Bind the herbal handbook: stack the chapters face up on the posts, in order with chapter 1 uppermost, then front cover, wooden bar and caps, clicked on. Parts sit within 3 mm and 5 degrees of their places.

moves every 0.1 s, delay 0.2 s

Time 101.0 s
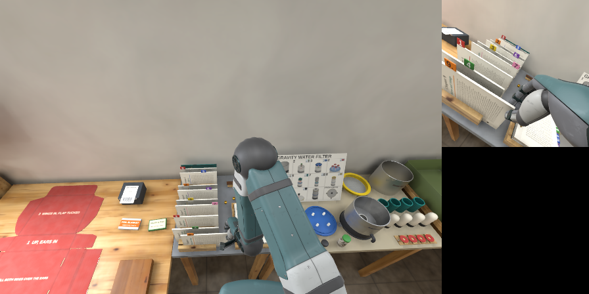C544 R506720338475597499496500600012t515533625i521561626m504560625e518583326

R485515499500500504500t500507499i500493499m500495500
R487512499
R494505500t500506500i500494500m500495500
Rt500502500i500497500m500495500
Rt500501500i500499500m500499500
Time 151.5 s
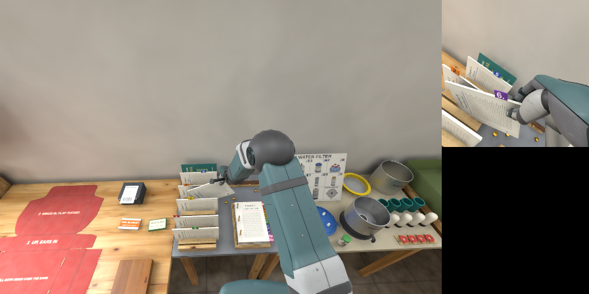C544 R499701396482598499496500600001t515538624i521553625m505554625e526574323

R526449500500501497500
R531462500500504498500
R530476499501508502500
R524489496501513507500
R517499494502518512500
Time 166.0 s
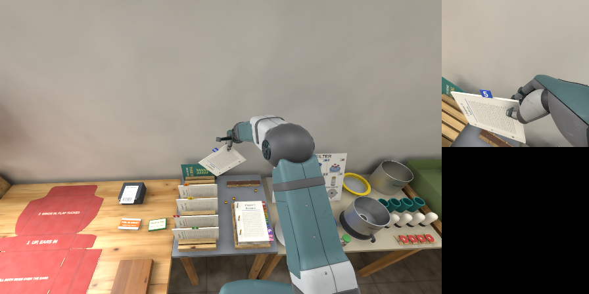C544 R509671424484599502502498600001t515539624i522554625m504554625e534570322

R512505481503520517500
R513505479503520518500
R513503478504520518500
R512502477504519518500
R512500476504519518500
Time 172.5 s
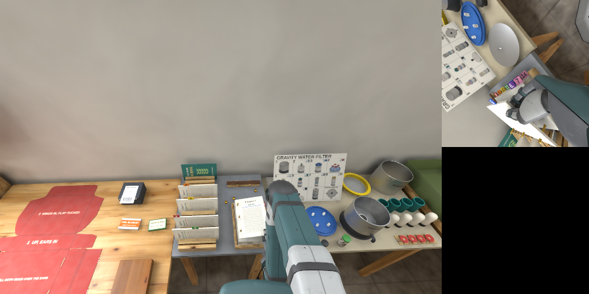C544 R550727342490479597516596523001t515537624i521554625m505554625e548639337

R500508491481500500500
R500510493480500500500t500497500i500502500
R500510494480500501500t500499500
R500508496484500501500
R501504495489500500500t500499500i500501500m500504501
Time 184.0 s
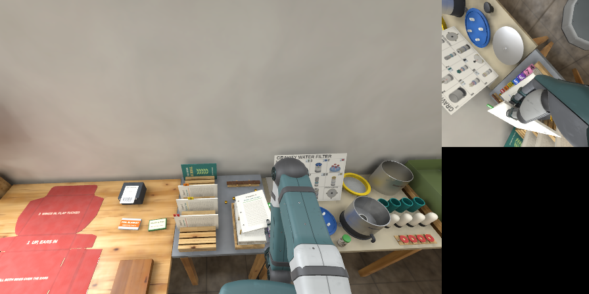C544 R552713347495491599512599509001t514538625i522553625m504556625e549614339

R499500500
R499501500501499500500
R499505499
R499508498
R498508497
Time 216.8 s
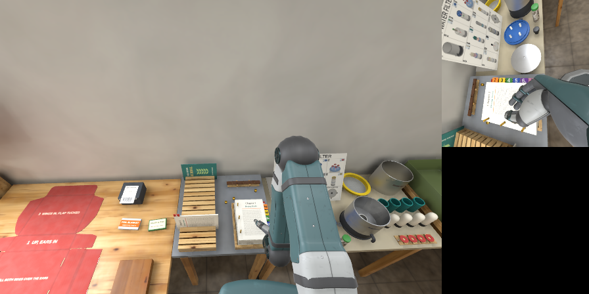C544 R539712348449540576566575505013t516533624i521560625m504560625e545588333

R478482521501473481500
R478481519501473482500
R478480517501473482500
R478479515502473482500
R477479514502473482500
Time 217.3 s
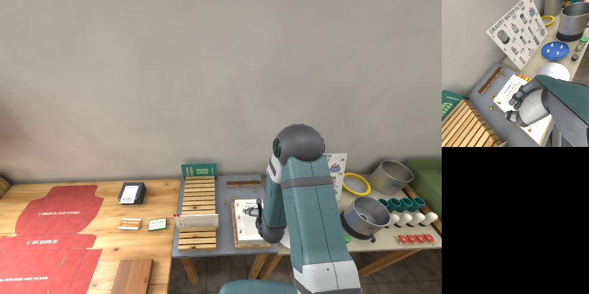C544 R528703358435559548576550541013t516533624i521560625m504560625e540573325

R475485510503472482500
R472493508503472483500
R468504505504472484500
R464511503504472484500
R462516500505471485500
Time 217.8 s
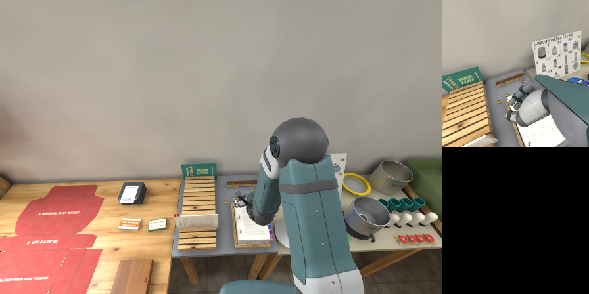C544 R516697362441578520559526577013t516533624i521560625m505560625e535563317

R462517498505471485500
R463517496506472485500
R465516495506473486500
R469515495506476488500
R475512496505481491500
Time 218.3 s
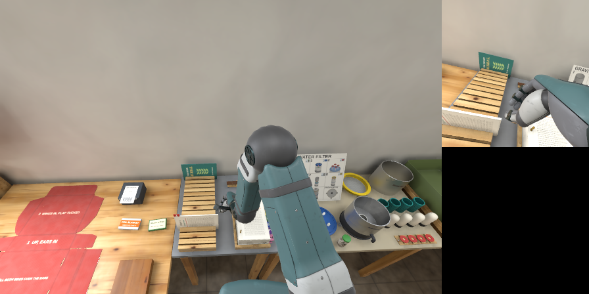C544 R498706361459591502518506598013t516533624i521560625m504560625e524569319

R485507497503489495500
R494502498
hold
hold
hold
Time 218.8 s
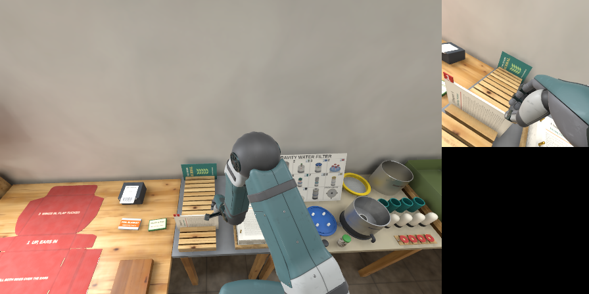C544 R490710360470595499496500600013t516533624i521560625m505560625e517574320

hold
R500511500
R501521501
R501527501
R501526501
R501522500
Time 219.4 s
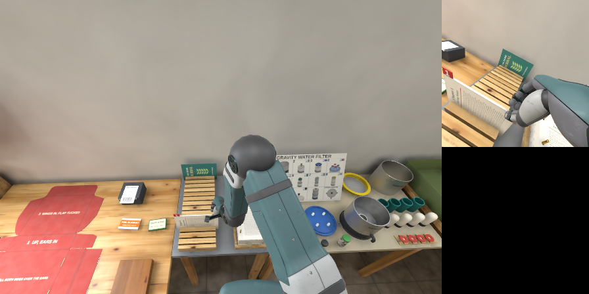C544 R490717360469595499496500600013t516533624i521560625m505560625e515580323

R501516500500500500500t499505500i500496500m500495500
R501509500
Rt500505500i500496500m500495500
Rt500505500i500495500m500495500
Rt500499500m500495500
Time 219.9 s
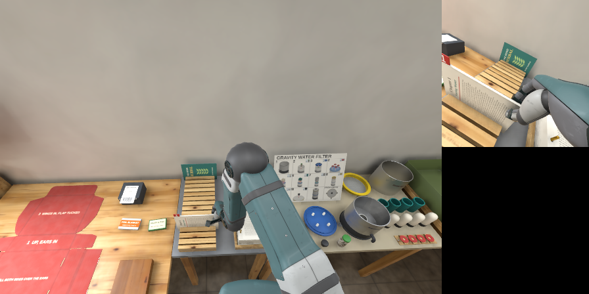C544 R491724360470595499496500600005t515536624i521557625m505556625e514587326

Rt500499500i500495500m500499500
Rt501505498i500499499m500499499
Rt501511497i500498499m500499499
R500500500t501515495i500496497m500497498
Rt501512497i499494498m500496498
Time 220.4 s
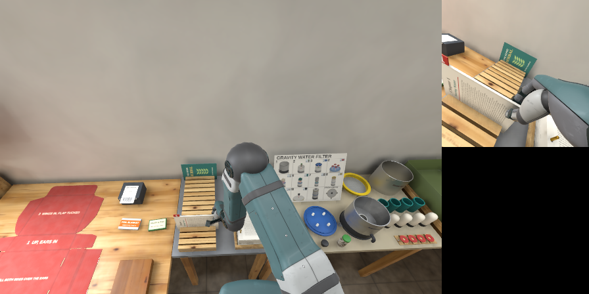C544 R491724360470595499496500600002t515536625i521554625m504554626e514587326

R500498500
R500489501i499494498
R500476501t501511496
R500462501
R500450501
R500442500
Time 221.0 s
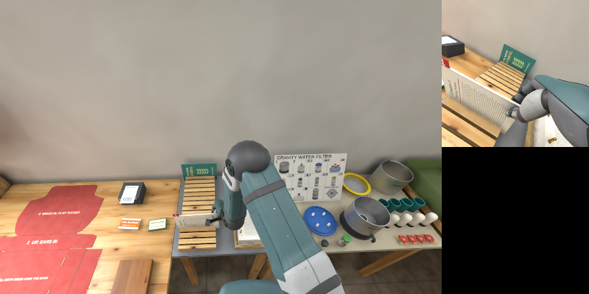C544 R491720360470595499496500600001t516538625i521554625m504554626e515583324

R501438499
R504438499500500499500
R509441500500500498500
R522449500500500495500
R534458501500500493500
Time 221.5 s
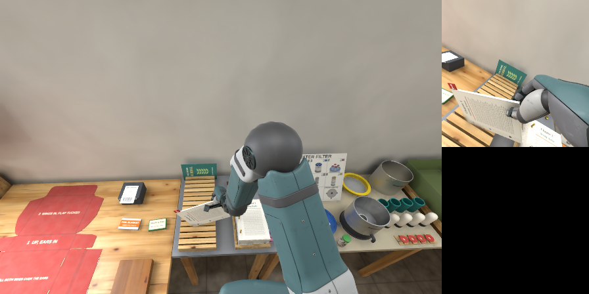C544 R491692360470595499496500600000t515539624i521554625m504554625e522558308

R543468502500501493500
R544476503500504494500
R537486504500509500500
R526493506501514506500
R517499508502517511500
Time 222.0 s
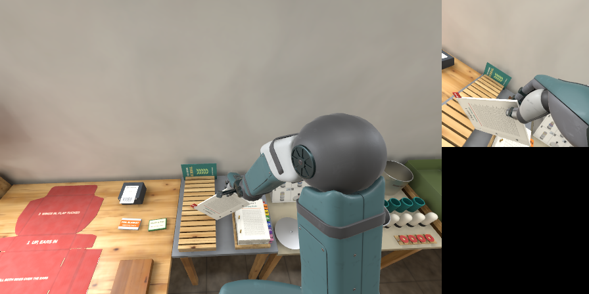C544 R508672361479598500498500600000t515539624i521554625m504554625e535544292

R512502509503519514500
R511503508503520516500
R511502507503521517500t499510496i500493497
R511501507503520517500
R512501506503520518500
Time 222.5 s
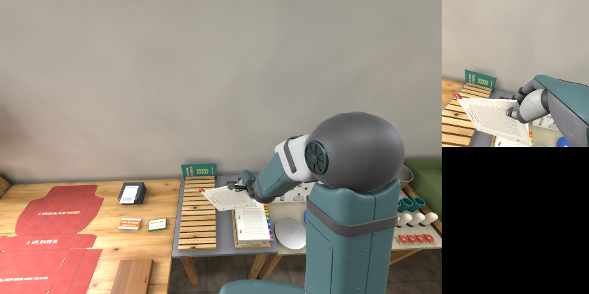C544 R516670365462592512528499596000t515539624i521554625m504554625e539544293

R512500506504519518500
R513499505504519518500
R514498504504518518500
R514497504504518519500
R515498503504518519500
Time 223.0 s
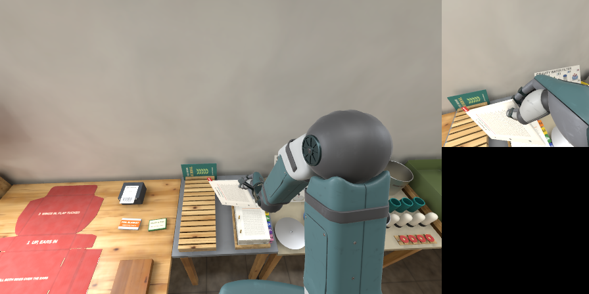C544 R521670369443576533558508581001t514538624i521554625m504554625e540547298

R515499502504518520500t502511497i499494498
R514502501503517520500
R514506499502517520500
R513510497501516520500
R512514496501516521500
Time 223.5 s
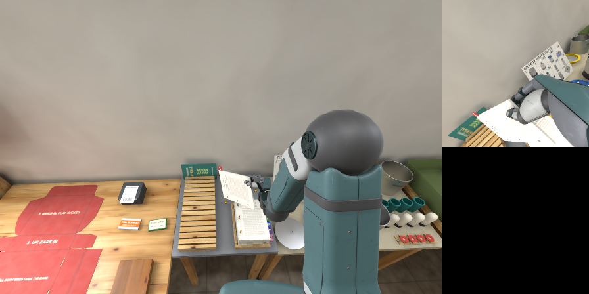C544 R528668371436552556575527561001t514538624i521554625m504554625e542550303

R512517495500516521500
R512517493500516521500
R512517492500516521500
R513517491500516522500
R513517490500516522500
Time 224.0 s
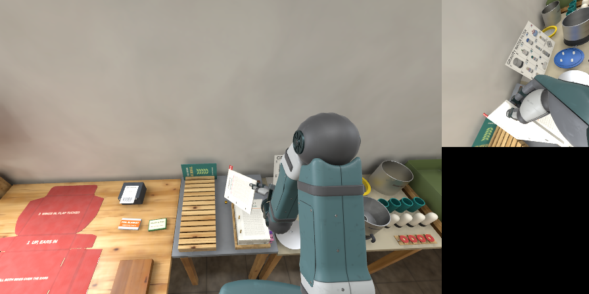C544 R534674370440528575574554540001t514538625i521553625m504554625e544559313

R513516489501516521500
R512517488501515521500
R512520486501515522500
R511526484502515522500
R511531482502515522500
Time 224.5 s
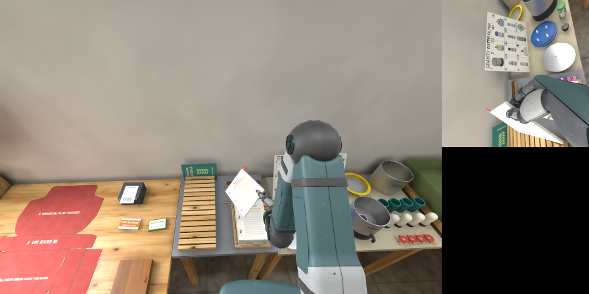C544 R541682365456507589557579522001t514537625i521553625m504554625e545570323

R510537478502514522500t503512496i500495498
R509540474503514522500
R507540471504512519500
R506537471504510516500
R504530476504506511500
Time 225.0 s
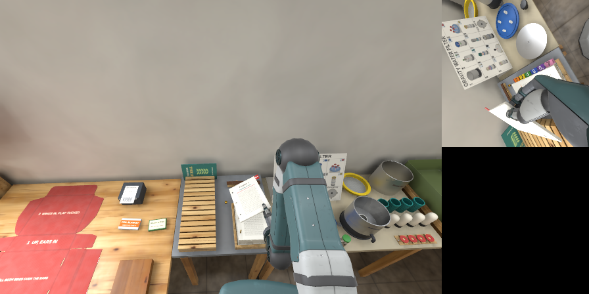C544 R548698355481491598527595514001t514537625i521553625m504554625e547595335

R502522483503503506500
R501512491502501502500
R500505497
hold
hold
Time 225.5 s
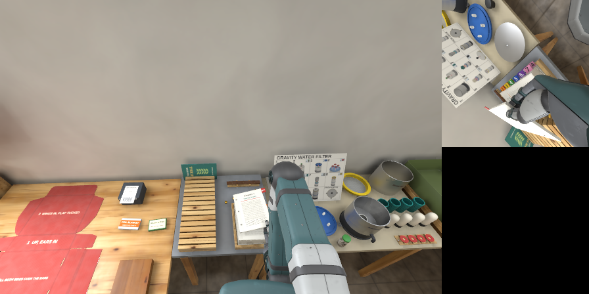C544 R550712345493483598512598517001t514537625i521553625m504555625e548620339

R503502499496501500500
R506504499493502501500t504512496i500496498
R506503499
R503500500498501500500
hold
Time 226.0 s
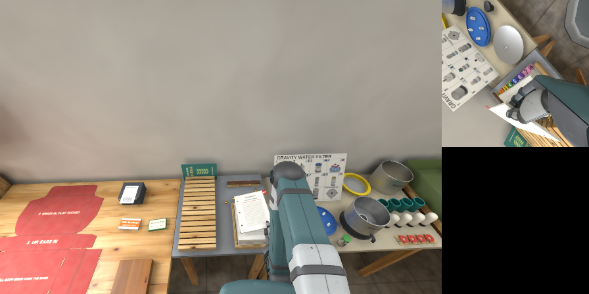C544 R551713345494488599512599512001t514537625i521553625m504555626e549617339

hold
R499502500501500500500
R498505499502500500500
R498508499
R499510499501500500500
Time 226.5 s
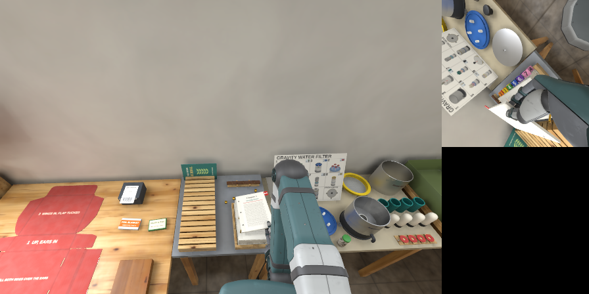C544 R552714345495490599512599511001t514537625i521553625m504555626e549618339

R498509498
R497506496501499500500
R496504496
R496504497500499500500
R495503497500498500500
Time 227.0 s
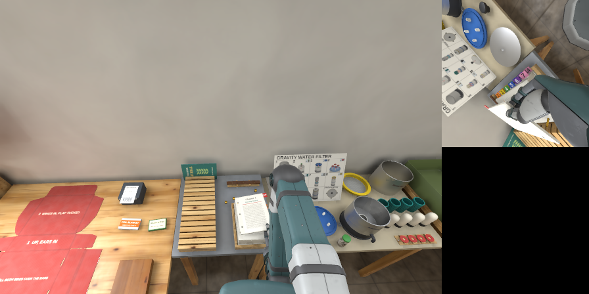C544 R551718344494488599512599512001t515538625i521553625m504555625e548623339

R496502497501498500500
R498504497503498496500
R501507499506497492500
R503509499508496490500t504512496
R503509499507497490500
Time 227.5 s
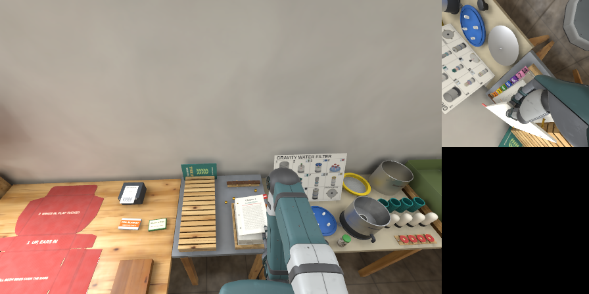C544 R549720342491487599514598514001t515538625i521553625m504555626e547627339

R501506499504498494500
R500502500502499498500
hold
hold
R500501497494500500500t502506498i499497499m500498499
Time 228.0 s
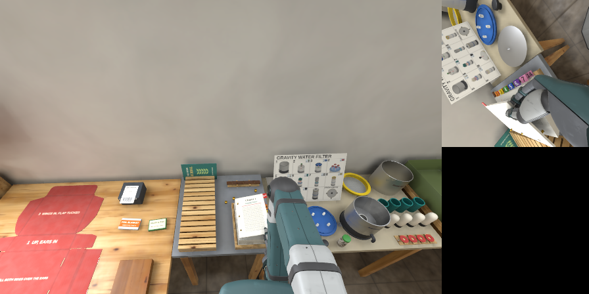C544 R550723342485480597525594524001t515538625i521554625m504554626e549636337

R500502494487500500500t500501500i500499500m500500501
R500505491482500501500t500498500i500502500m500502500
R500507491481500501500t500496500i500504500m500504500
R500510492480500501500
R500511494480500501500
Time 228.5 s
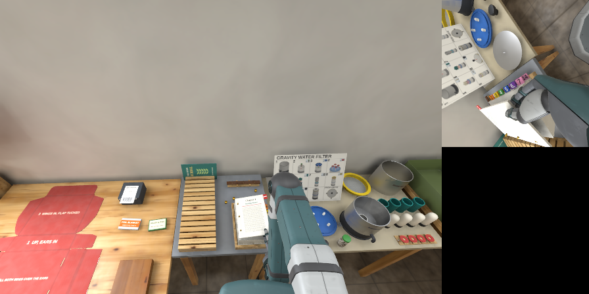C544 R550724340485494599525596509003t515537625i521555625m504555626e549629338

R500508496484500501500
R501504495489500500500t500498500i501501499m500504500
R501499486494500500500
R501497476m500502500
R501497480500501500500m500501500
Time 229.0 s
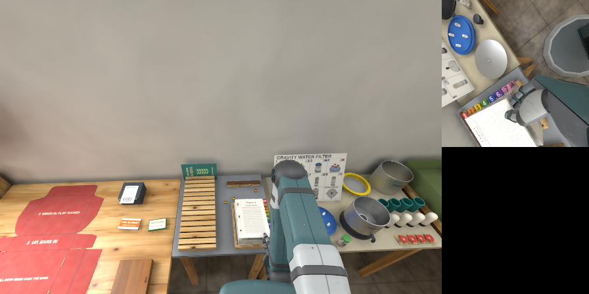C544 R550730337485523596524595481011t515533625i521560625m504558626e549616339

Ri499500501
Rt500501500
hold
R500498501500499499500
R500487507500496497500
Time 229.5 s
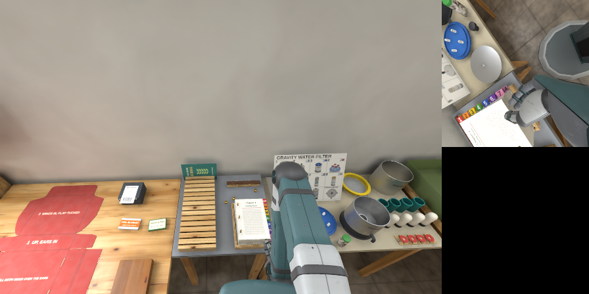C544 R550729330486524596524595479013t515532625i521560625m504561626e550619339

R499476516500492493500i500501500
R497474527499487489500
R493480537499482486500
R488489546499477483500
R484497552499474481500
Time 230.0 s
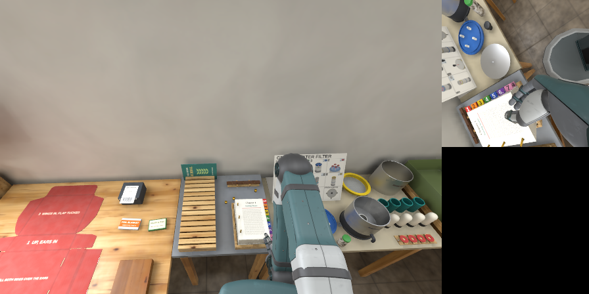C544 R550722336478527594534592482013t515533625i521561625m504561626e550607338

R481498555499473480500
R480495556500473481500
R479490555500473481500
R478486554500473480500
R477481552500472480500
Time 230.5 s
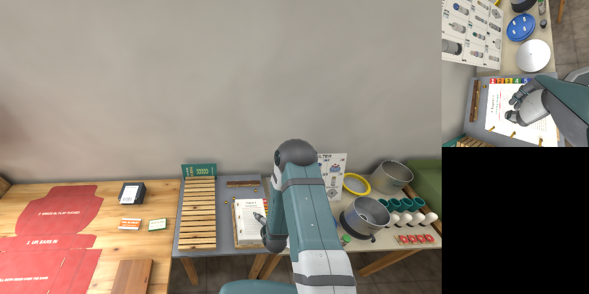C544 R540719361450540577565576504013t515533625i521561625m504561626e545591334

R476477551501472480500
R475472548501473481500
R474468546501473481500
R474466543501473481500
R475468541502474482500
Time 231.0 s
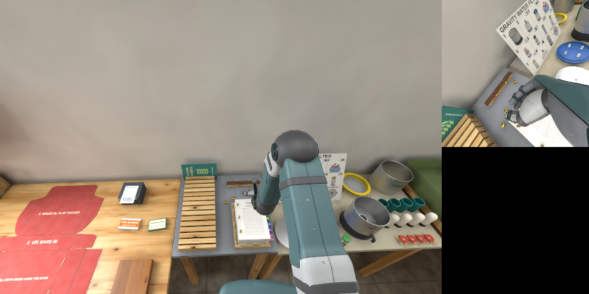C544 R528710387436559549577550540013t515533625i521561625m504561626e541580329

R475477540502476484500
R475489540502478486500
R475502540502480487500
R475510540502481487500
R474514539502481487500
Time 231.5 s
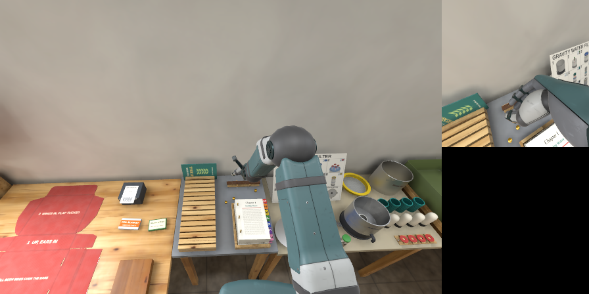C544 R515697407441578523564527572013t515533625i521561625m504561626e536576326

R473514538503480487500
R471514537503478486500
R469514536503477485500
R468514532504475484500
R468513528504475484500
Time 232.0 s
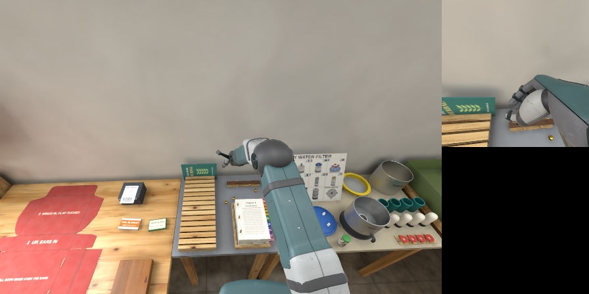C544 R502704426456590507538512592013t515533625i521561625m504561626e530593333

R471511521504477486500
R477508514504481489500
R487505507503489493500
hold
R499500501
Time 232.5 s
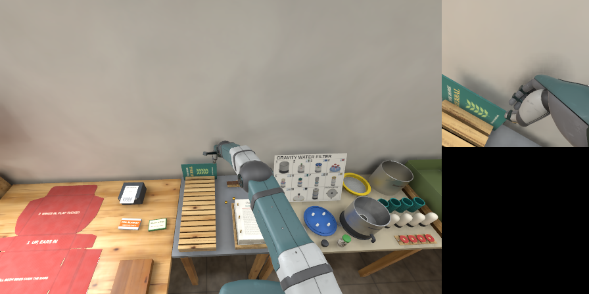C544 R488710438480598499500501600013t515533625i521561625m504561626e523616336

hold
R499500501
R498502502m500503500
R498505503
R498513503m500505501
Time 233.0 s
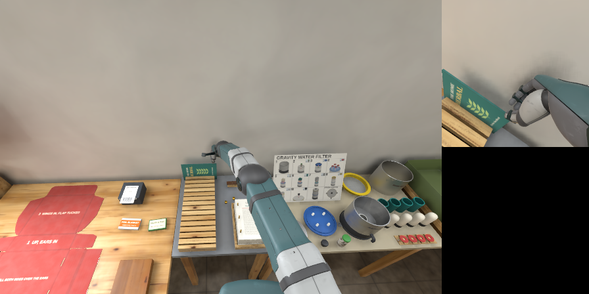C544 R487710439482598499496500600012t515533625i521561625m504559625e523618336

R498522503499500500500
R498528503m500508502
R498527502
R498523502m499511503
R497519502t500506500i500495500m499501502
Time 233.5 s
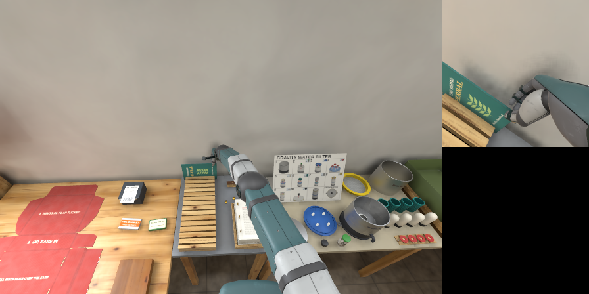C544 R487718441482598500496499600010t515533625i521561625m505556624e523627336

R497512502m499499502
Rt500506500i500495500m500497501
Rt500501500i500494500m500502501
Ri500494500
Rt500506499i500499500m500499500
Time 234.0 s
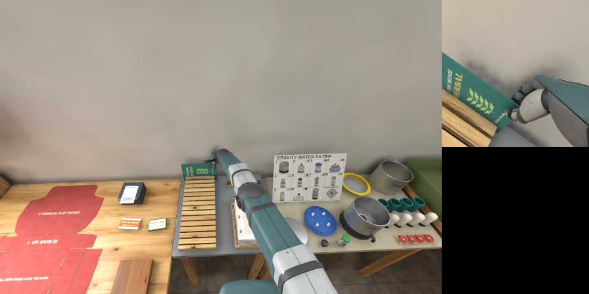C544 R487724441482598500496499600003t515536625i521556626m504552625e524639334

Rt500509497i500498498m500498499
Rt501512497i499497498m500496499
R499499499
R498490499
R498477500t502510497m501495498
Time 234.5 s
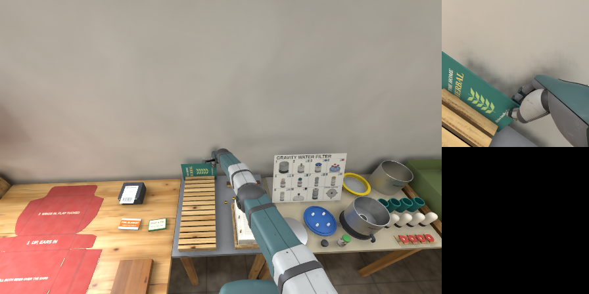C544 R486724440482598499496500600000t515538625i521553625m504552625e523640333

R500461501t501509497i500496498m501495497
R502450500
R502441500
R502437499
R505437499
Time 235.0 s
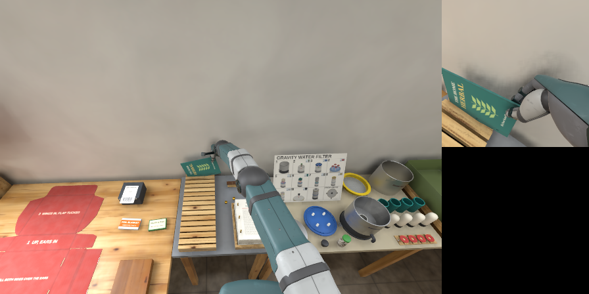C544 R486707440482598500496500600000t515538625i521553625m504552625e523621336

R511441500500500499500
R524449501500500497500
R537459501500500496500
R545470500500502496500
R547478499500504498500
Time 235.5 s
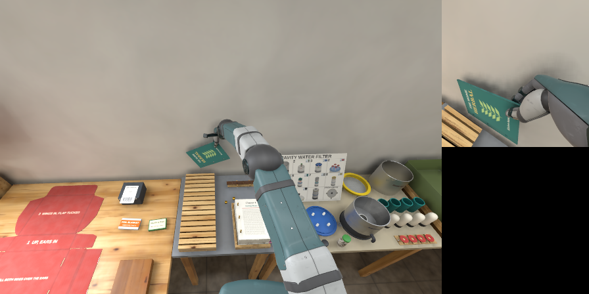C544 R493678441484599500496499600000t515538625i521554625m504551625e526596333

R538488495501509503500
R527497490502514508500
R518503485502518513500
R513506482503519515500
R512506479503520517500
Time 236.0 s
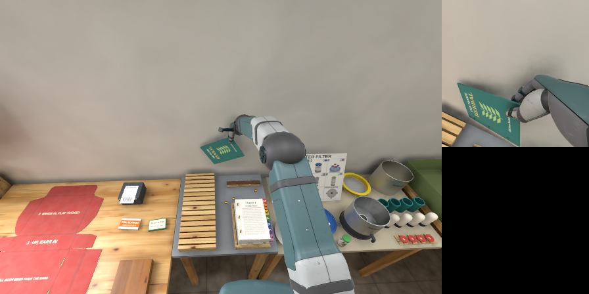C544 R512671438480598505511498599000t515538625i521554625m504551624e534582329

R513505476504520517500
R513503473504520518500
R513502470504519518500
R513501468503519518500
R514499466503518519500
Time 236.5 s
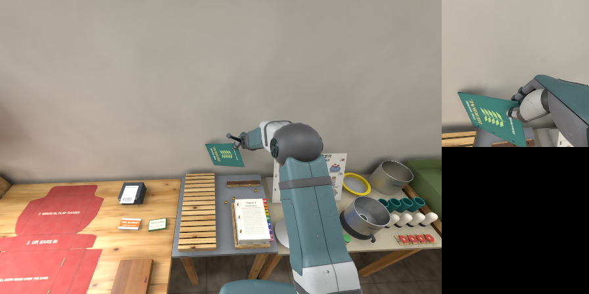C544 R517673427455587522545500589000t515538625i521554625m504551624e538571324

R514497463504518519500
R514495460504518520500
R513494458504517520500
R514494457504517520500
R514498459504516520500
